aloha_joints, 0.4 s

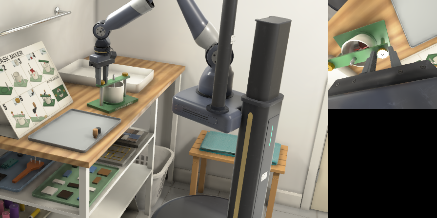R joints -37 44 82 0 54 31, 450 293 132, 0 -1 -100, -12 99 -1, 32. Torso joints 538. Base. Camera -926 1540 769, 59 -72 -38, -76 -65 7
[-0.645, 0.768, 1.423, -0.006, 0.951, 0.533, 0.29, 0.538, 0.000, 0.000, 0.000]

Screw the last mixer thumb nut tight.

[-0.642, 0.769, 1.421, 0.002, 0.955, -0.419, 0.29, 0.538, 0.000, 0.000, 0.000]
